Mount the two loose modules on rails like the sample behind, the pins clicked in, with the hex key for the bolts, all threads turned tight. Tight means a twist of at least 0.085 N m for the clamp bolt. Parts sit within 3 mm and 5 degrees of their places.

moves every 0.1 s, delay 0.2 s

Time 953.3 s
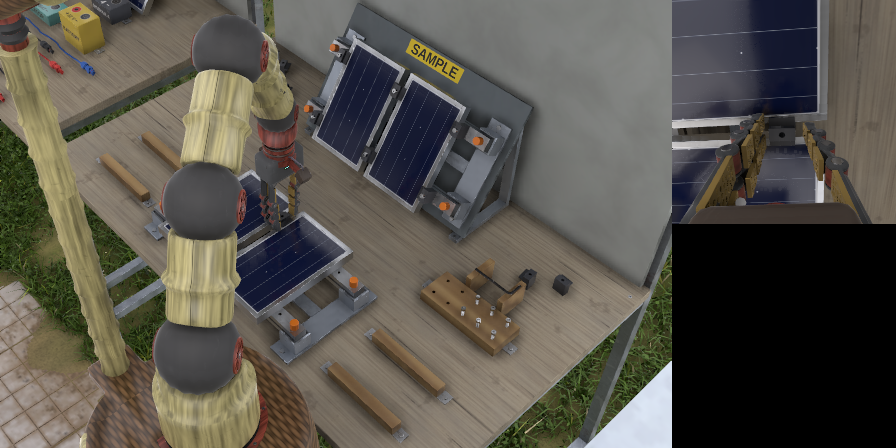C548 R469847578500600500574500567045e458697511

R508473497500502500500
R527475493501509500500
R549485487500515500500
R561494484500518500500
R564498485500519500500
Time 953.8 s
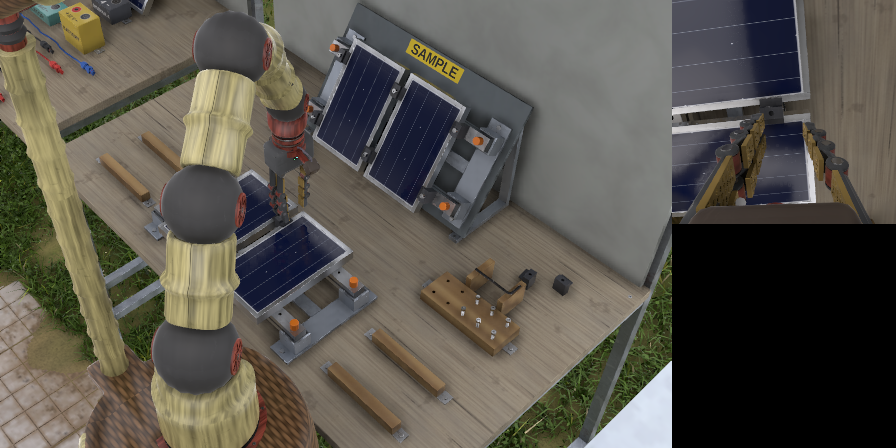C548 R477838576500600500580500560045e461692506

R563499484500520500500
R563499484500520499500
R563499484499520499500
R563499484499519499500
R564499484500519499500
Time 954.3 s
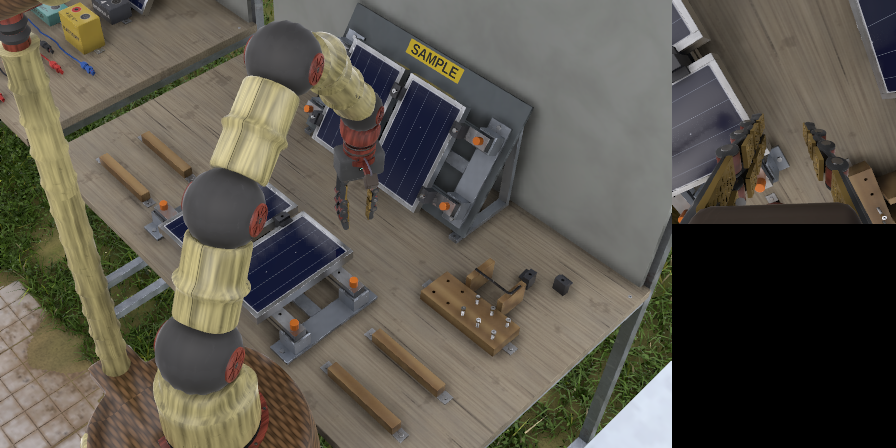C548 R512838568499600500596501528045e478693502

R564499484500520499500
R563499483500520499500
R563499484500519499500
R563499484500519498500
R563499484500520498500
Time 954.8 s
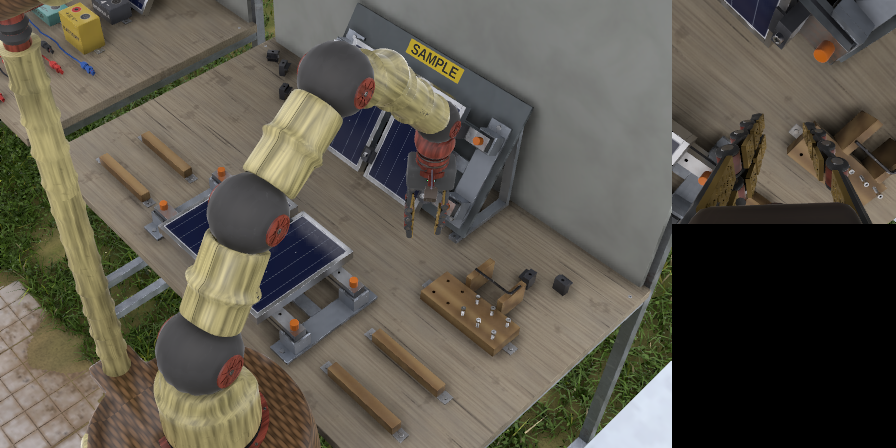C548 R543838561499600500600501495045e496699498

R563499484500520499500
R564499484500519499500
R564499484500519499500
R563499484500519499500
R563500484500519499500
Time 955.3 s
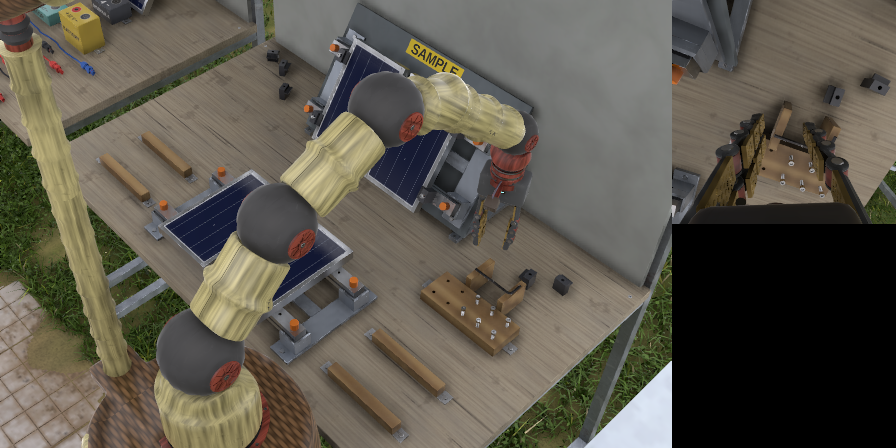C548 R582838552499600500590501456045e514709494

R560502485500519499500
R551512487500516499500
R538522490500512499500
R520528494500507499500
R507524498500503498500
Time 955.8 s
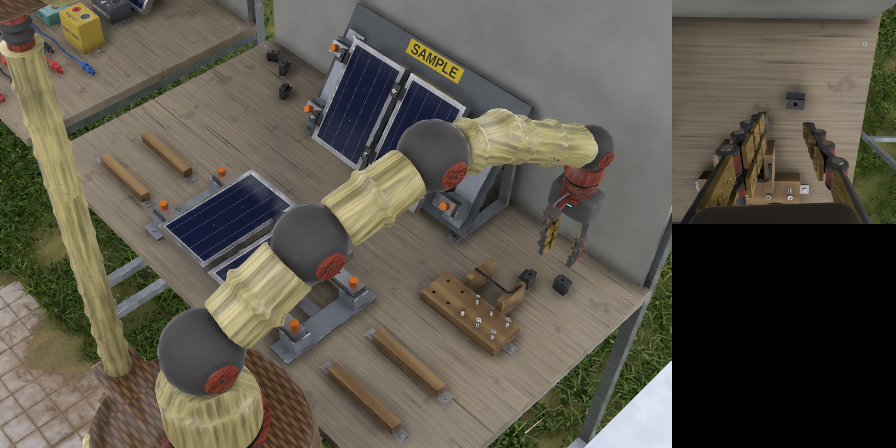C548 R613842545499600500570501429045e531728491

R499513500
R497503500
hold
hold
hold
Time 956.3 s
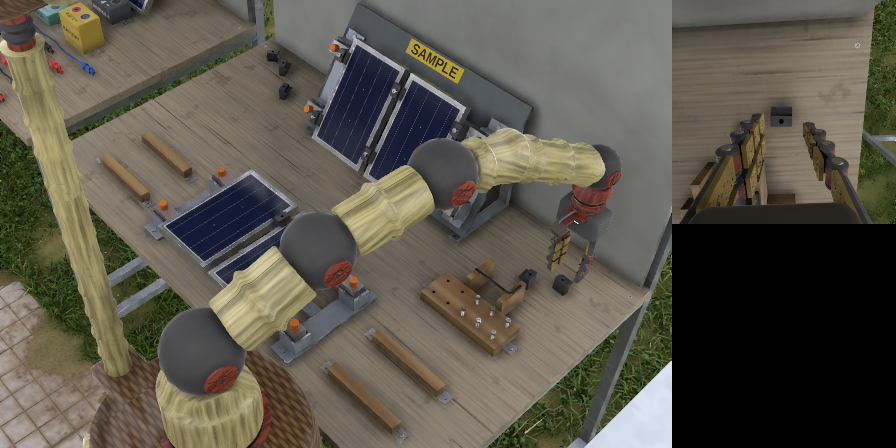C548 R617851544500600500567500425045e536738491

hold
R498498500
R497498500
R497498500
hold
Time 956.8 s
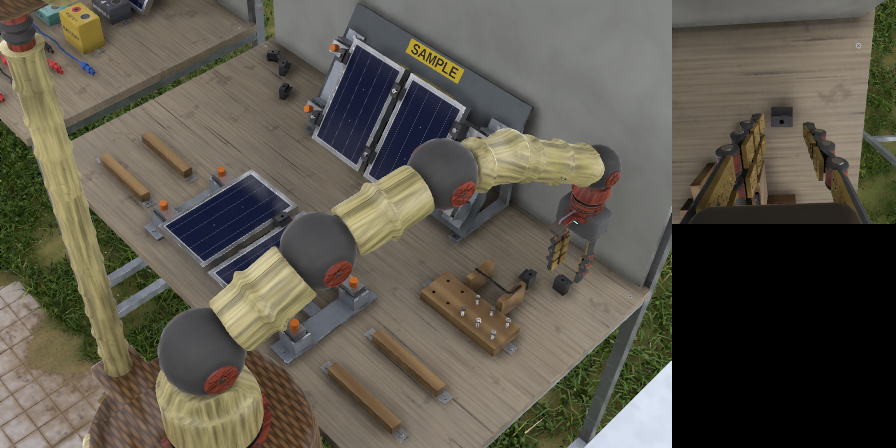C548 R617851544500600500567500426045e536738491

hold
hold
R499505500500503500500
R499511501500505500500
R499517501500504500500
R500517500
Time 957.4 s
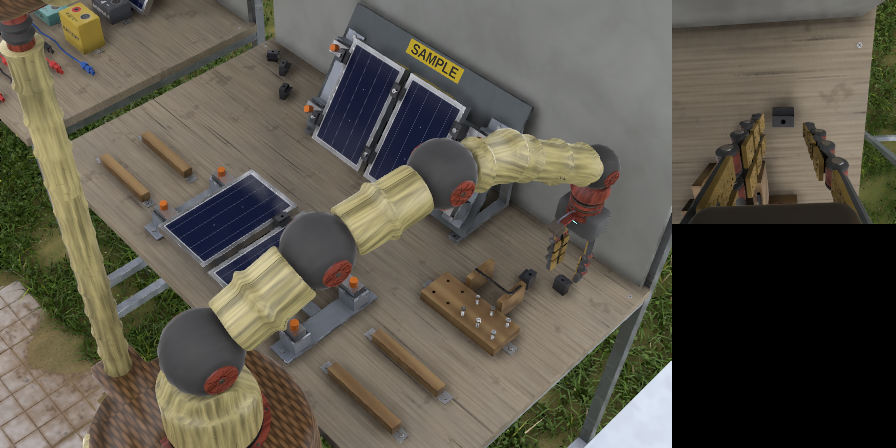C548 R617852544500600500566500424045e536738492

R499514499500501500500
R498509499
hold
hold
R499498499
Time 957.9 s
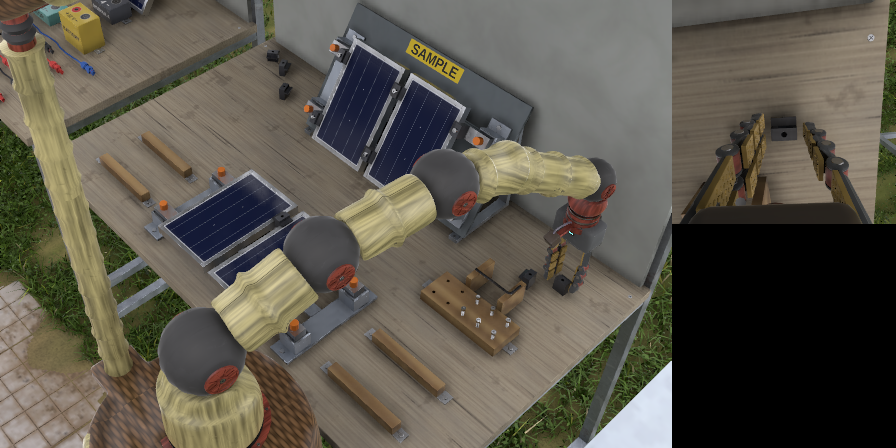C548 R617860545500600500562500422045e537745493

R499499499500500500460
R499499499500500500460
R499498499500500500460
hold
hold
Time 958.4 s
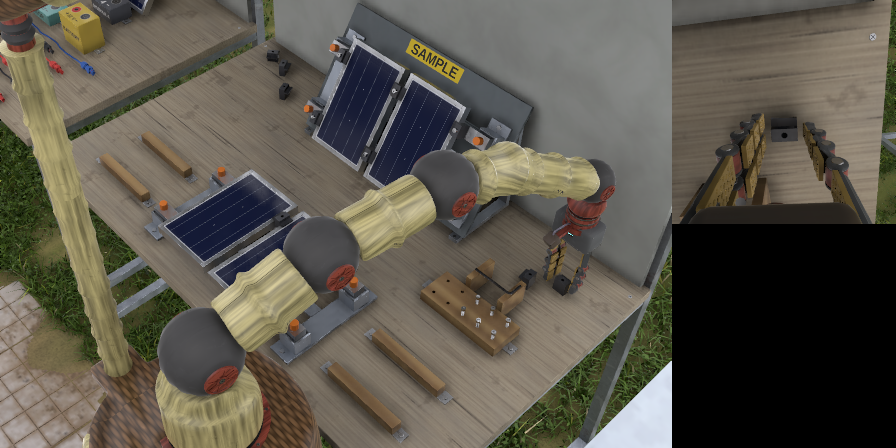C548 R617861545500600500562500422045e537745493

hold
hold
R498498499500500499460
R498498499500500499464
hold
R499498499
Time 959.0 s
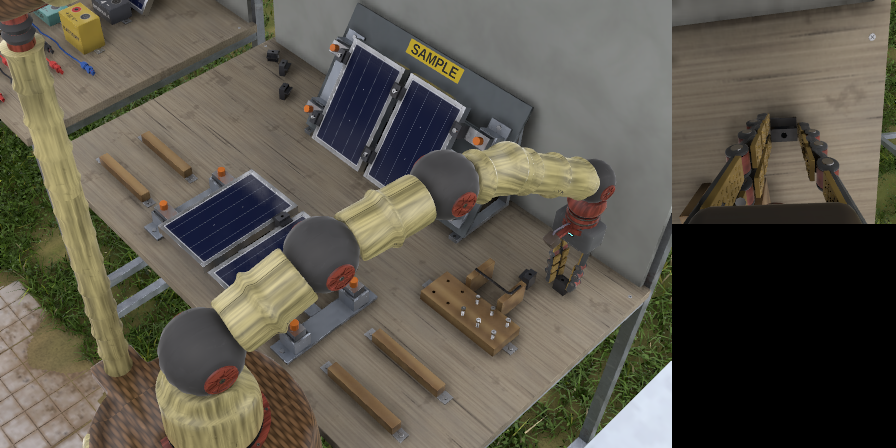C548 R617861545500600500562500422030e537745493

hold
hold
hold
hold
hold
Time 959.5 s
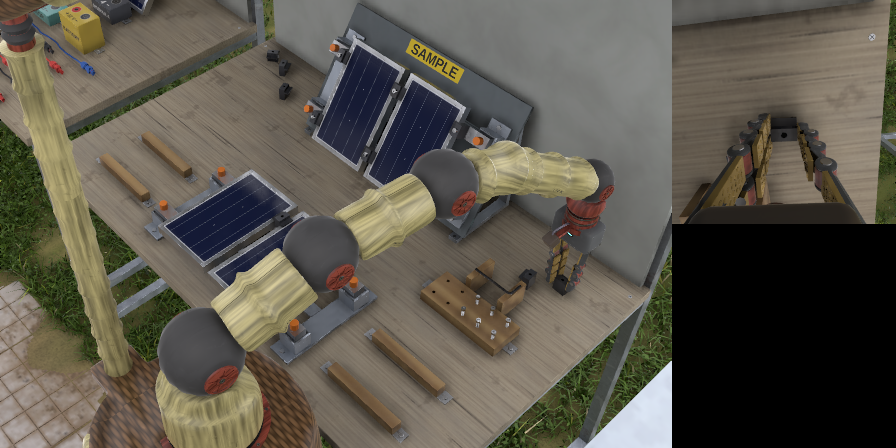C548 R617861545500600500562499422029e537745493

hold
R499497498
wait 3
R498485500
R498470500
R498452499
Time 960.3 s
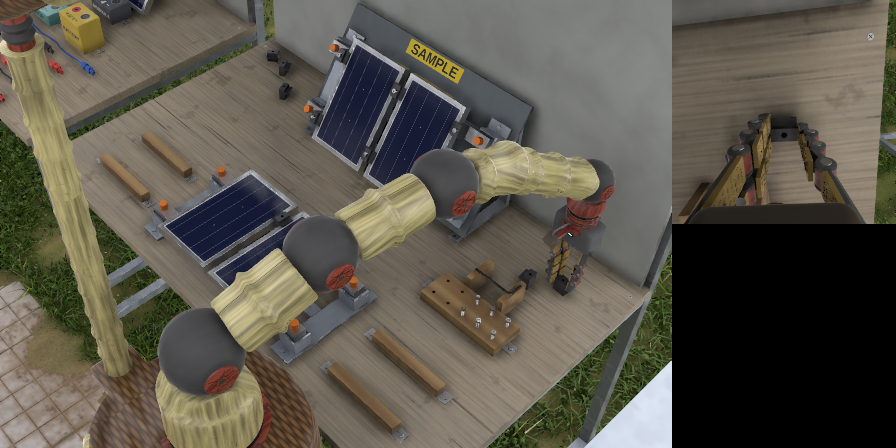C548 R617861544500600500562499422029e537744493

R492446497500498501500
R477450495500493501500
R459463492500487501500
R445479490500483500500
R439491489500481500500
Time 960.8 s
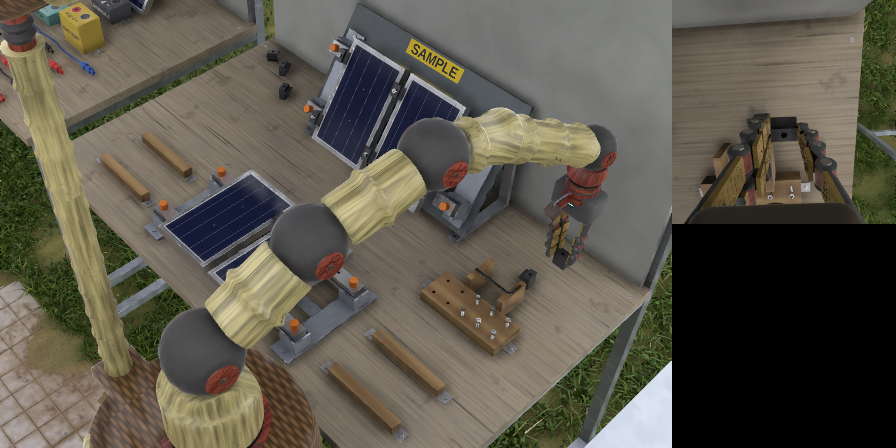C548 R610837543500600500568500427029e531726490

R437498489499481501500
R439499489499480501500
R439499488499480501500
R438498487500480501500
R438498487500481502500
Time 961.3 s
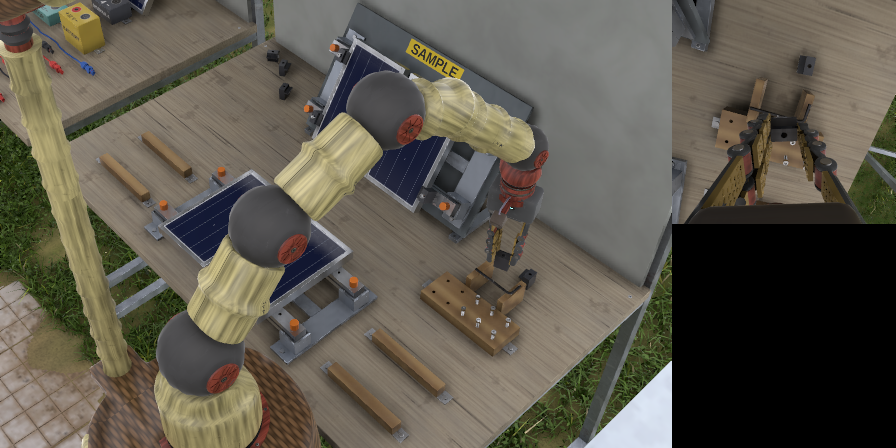C548 R578834537501600500589499455029e513702485

R438498488500481502500
R439498488500480501500
R439498488499480501500
R439498488499481501500
R439498488500481501500
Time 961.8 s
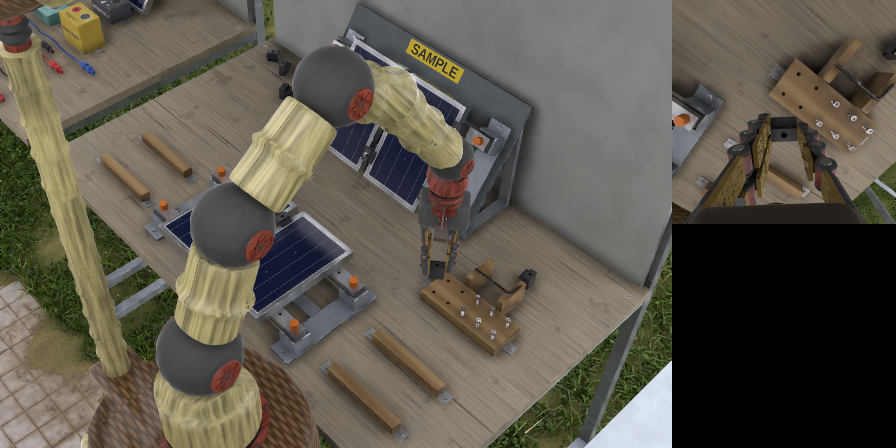C548 R548834532501600501599499487029e495688481

R439498487500480501500
R439498487500480501500
R439499488500480501500
R440498488500481501500
R440498488500481502500
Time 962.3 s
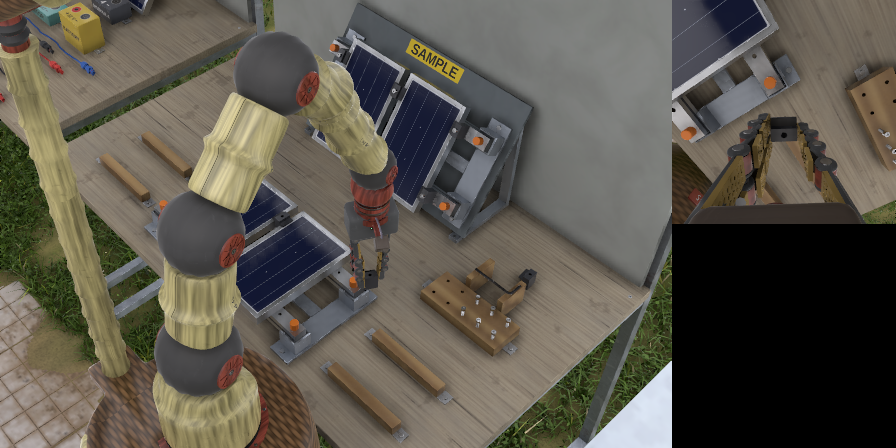C548 R511834525501600500596499528029e477680476

R440498488500480502500
R441499488500481501500
R445500489500483501500
R462507493500488502500
R480513496500493502500
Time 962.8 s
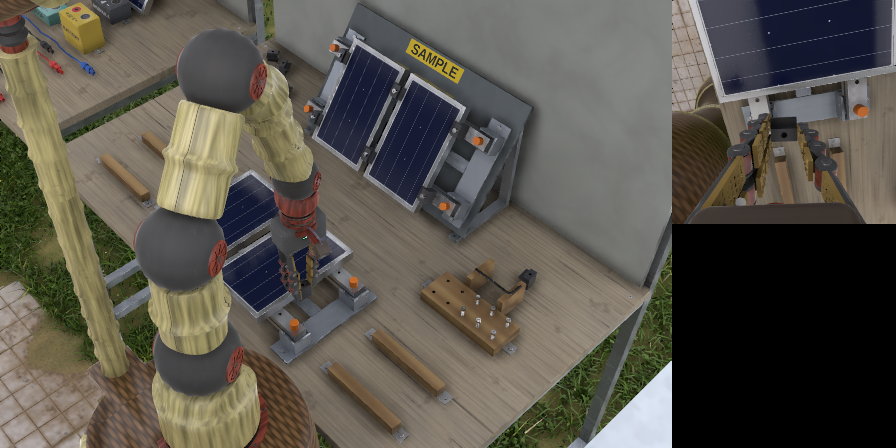C548 R478834519502600500580499560029e461675470

R493510498
hold
hold
hold
R499500499
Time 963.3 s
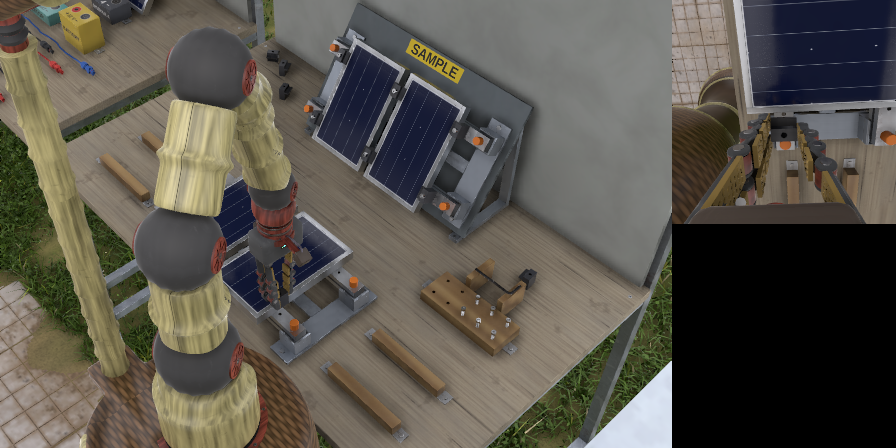C548 R470838518500600500574500567029e458676472

R499502500
R499505500
R500507499
R500511499
R500513499
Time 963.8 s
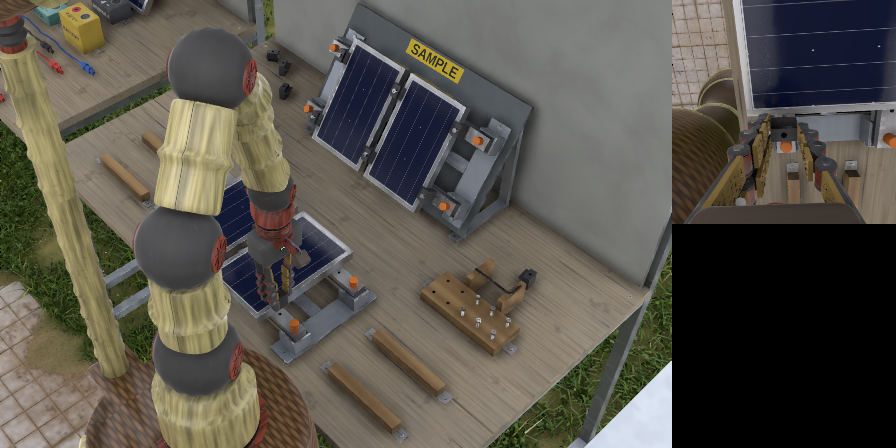C548 R470840518500600500574500567029e458677474

R499510499
R499506499
R499502499
hold
hold
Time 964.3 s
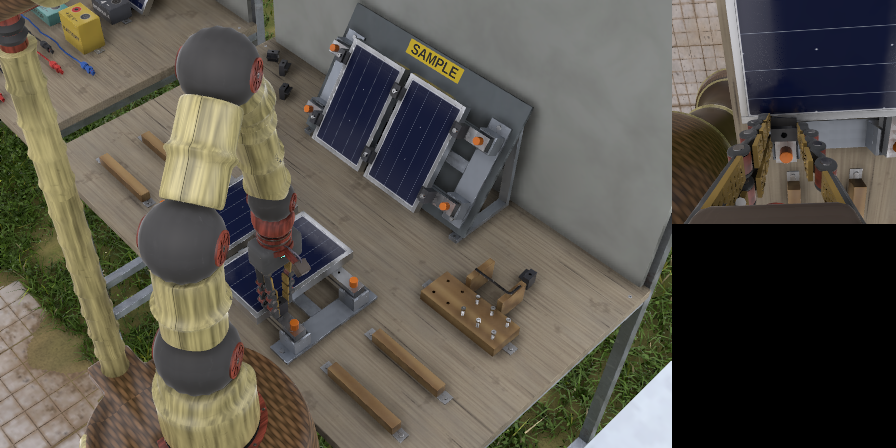C548 R469846518500600500574500567029e459680480

hold
hold
hold
R501499498
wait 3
R500499499500500500515
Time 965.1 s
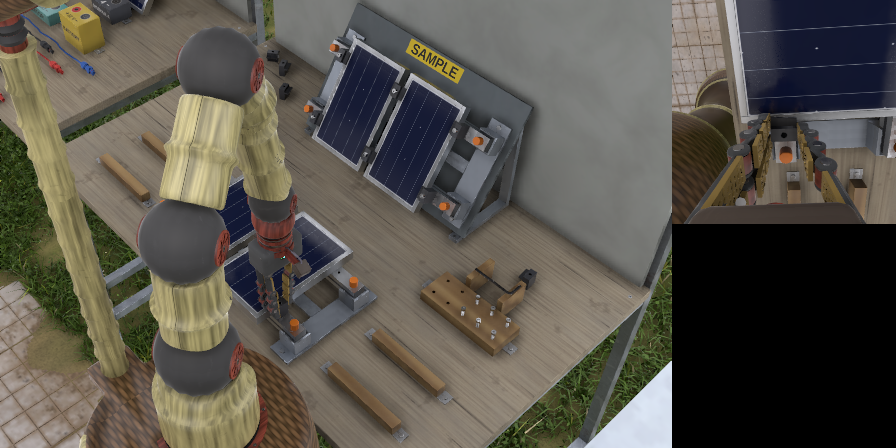C548 R470846518500600500574500567029e459681480

hold
hold
hold
hold
R500498498
hold
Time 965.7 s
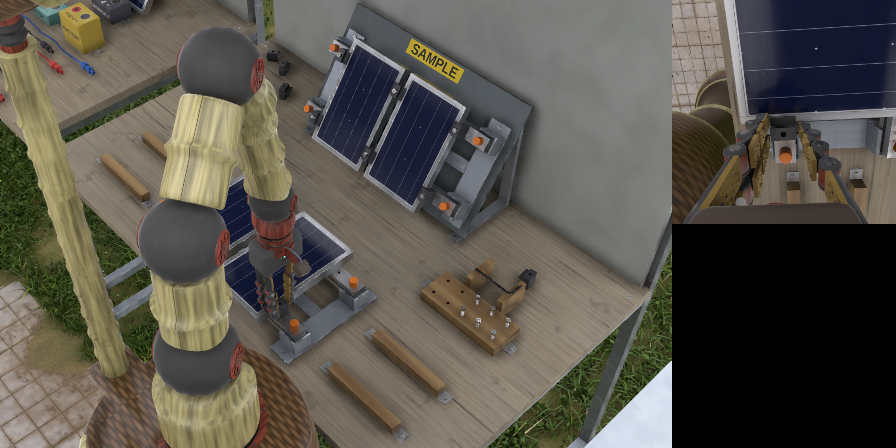C548 R470846518500600500574500567038e459681480

hold
R501492499
R503479500
R516474503500499500500
R537480508499498500500
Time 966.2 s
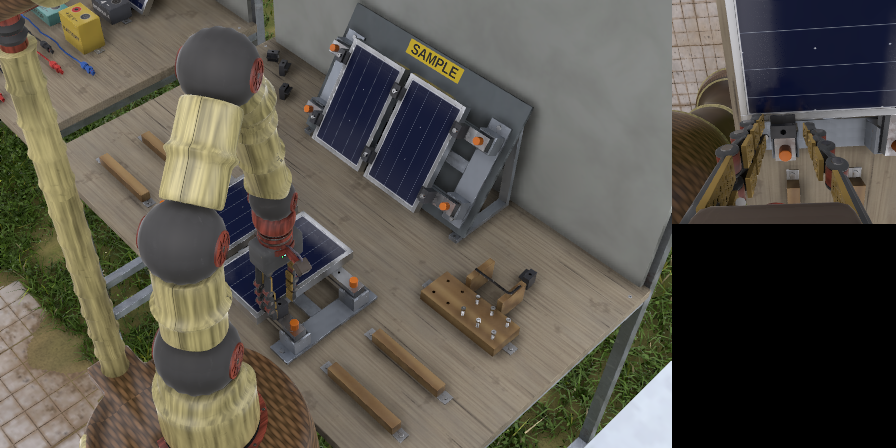C548 R470844518500600500574500567045e459680479

R554490512498498500500
R562497515498498500500
R563500515498498499500
R563500514498498499500
R562499514499497499500
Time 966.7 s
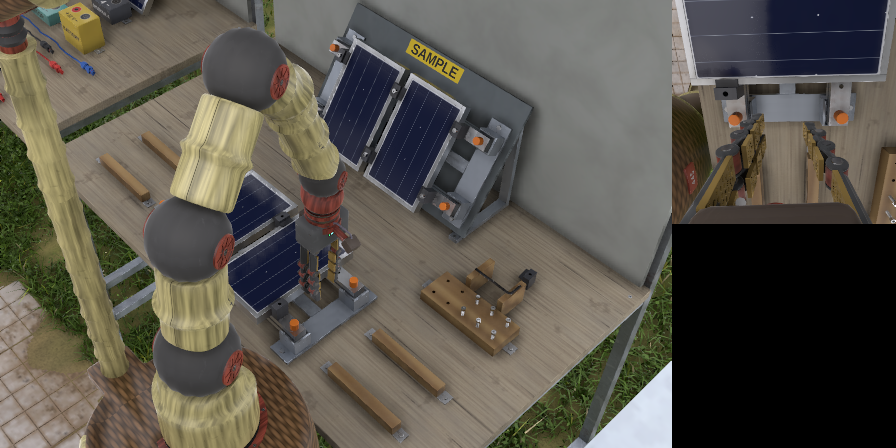C548 R494837524499600497572503569045e468679477

R562499513499497498500
R563499514499498498500
R563500514499498499500
R563500515498497499500
R563500515498497498500
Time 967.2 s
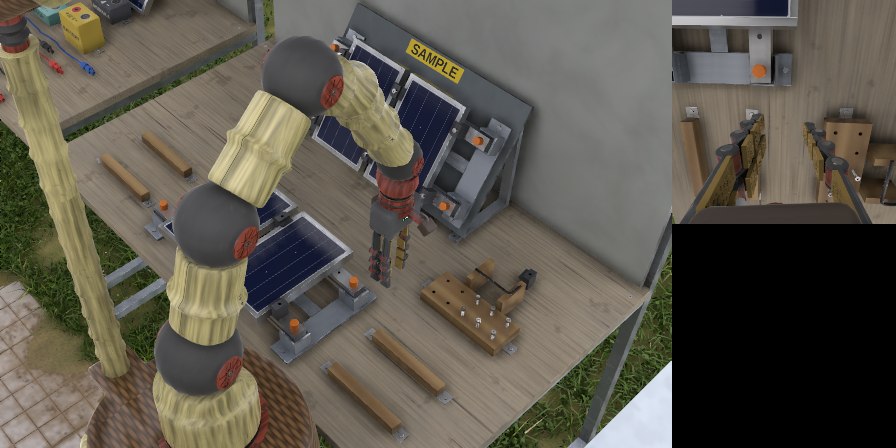C548 R528837532499600494569505572045e485686483

R563500515499498498500
R562500514499498499500
R563499514499497499500
R563500514499497498500
R563500514499498498500
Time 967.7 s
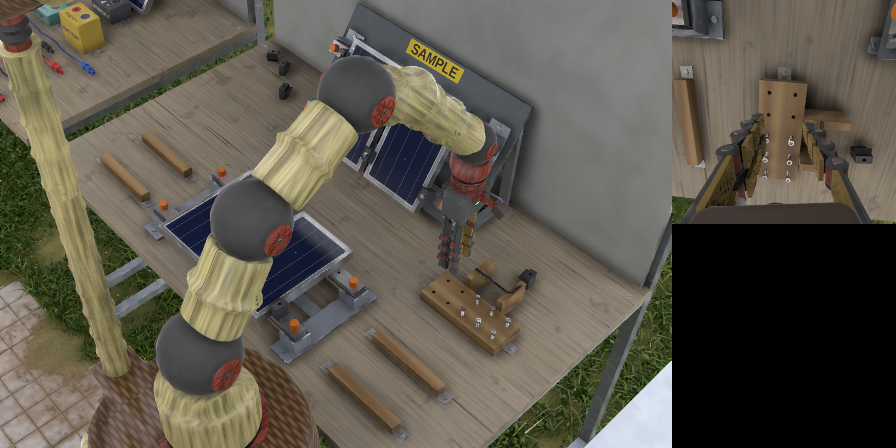C548 R562838541499600491565507575045e503699490

R562501514499498498500
R555507512499498499500
R544519509499498499500
R529527506
R513528503
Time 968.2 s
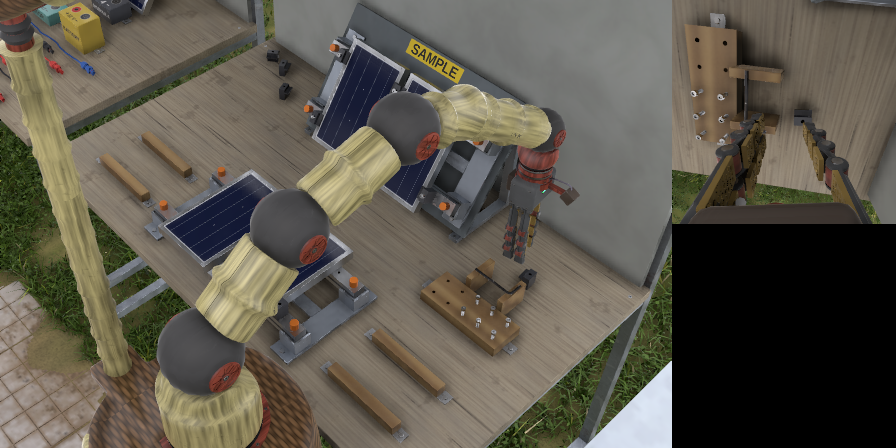C548 R594840548500599488562510578045e521720496

R503519500
R499508499
hold
hold
hold
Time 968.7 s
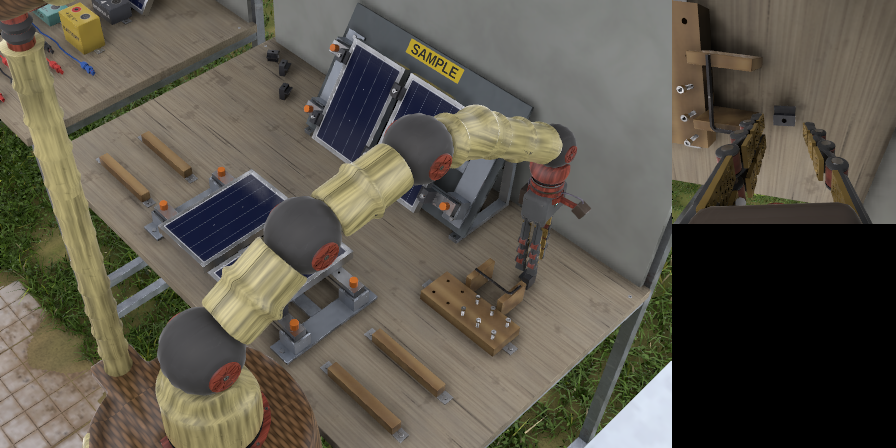C548 R600850550501599487562509578045e527732499

hold
hold
R498498499
R498498499
hold
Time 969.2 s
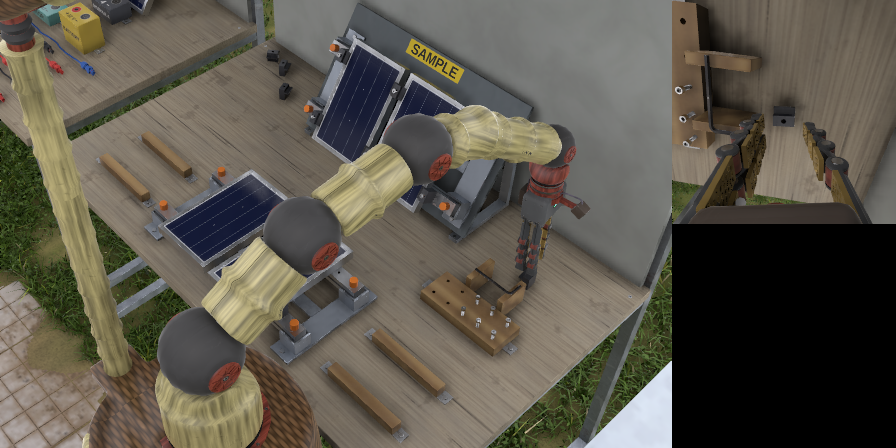C548 R600851550502599488562509578045e526733499

hold
R501504497503503503500
R502511496507506505500
R502517495506506504500
R500517495503504503500
R498514497
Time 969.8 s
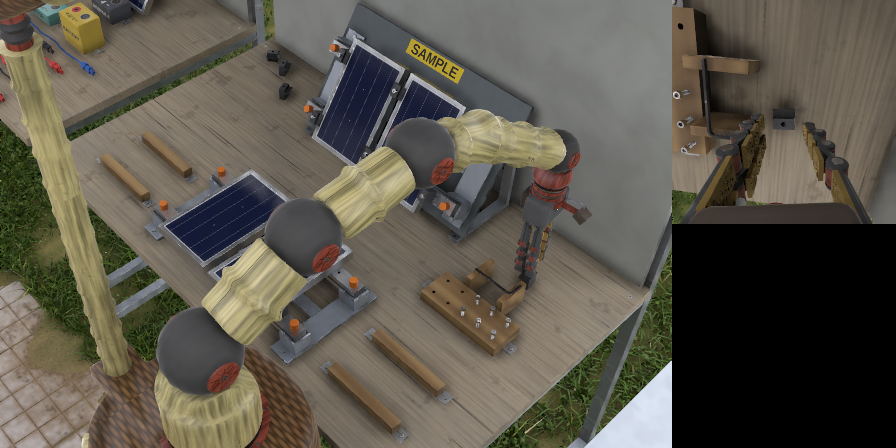C548 R600853550498600492565508576045e529734498

R498509498501500500500
R498504499
R499499499
hold
R499498499500500500460
